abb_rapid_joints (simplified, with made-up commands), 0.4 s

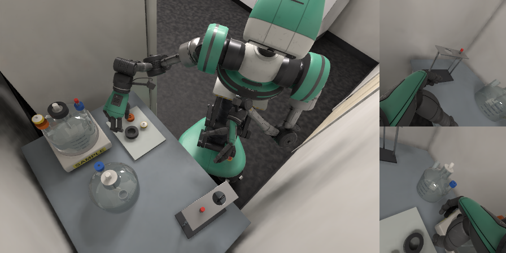R joints 7 50 36 120 58 -95 4, 433 -448 165, 2 0 -100, 100 -1 2, 47, tips 15 16 124, 24 78 125, 6 78 125, -10 40 66, -21 38 59. L joints 31 11 -65 134 -28 -93 124, 410 -92 151, 53 -70 -48, -76 -64 9, 96, tips 15 12 123, 21 -106 124, 4 -106 125, -13 -107 122, -28 -104 102. Torso joints 208. Base. Camera 810 -166 893, -53 -3 -85, -27 95 13
T_ROB_R: MoveAbsJ [6.7,49.7,36.0,120.5,58.1,-94.8,3.5], v10, fine, tool0;
T_ROB_R: g_MoveTo 46.8;
T_ROB_R: Set_thumb [15.0,15.9,123.9];
T_ROB_R: Set_index [23.9,77.5,125.1];
T_ROB_R: Set_middle [6.0,78.0,124.9];
T_ROB_R: Set_ring [-9.6,40.5,65.6];
T_ROB_R: Set_little [-21.5,38.5,59.3];
T_ROB_L: MoveAbsJ [30.7,10.9,-64.7,133.6,-28.2,-93.3,123.9], v10, fine, tool0;
T_ROB_L: g_MoveTo 96.0;
T_ROB_L: Set_thumb [15.0,12.0,123.1];
T_ROB_L: Set_index [21.1,-105.7,124.2];
T_ROB_L: Set_middle [4.0,-106.2,125.3];
T_ROB_L: Set_ring [-12.5,-106.9,121.5];
T_ROB_L: Set_little [-28.2,-104.4,102.2];
Set_torso [208.3];
Set_base [0.0,0.0,0.0];

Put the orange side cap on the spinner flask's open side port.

T_ROB_R: MoveAbsJ [-10.2,31.6,54.8,127.4,58.9,-94.8,-13.9], v300, fine, tool0;
T_ROB_R: Set_thumb [14.3,16.1,123.9];
T_ROB_R: Set_middle [6.0,77.8,124.8];
T_ROB_R: Set_ring [-9.6,40.5,65.7];
T_ROB_R: Set_little [-21.3,38.5,59.4];
T_ROB_L: MoveAbsJ [30.6,10.9,-64.7,133.6,-28.3,-93.4,123.9], v10, fine, tool0;
Set_base [-0.2,-0.2,0.0];
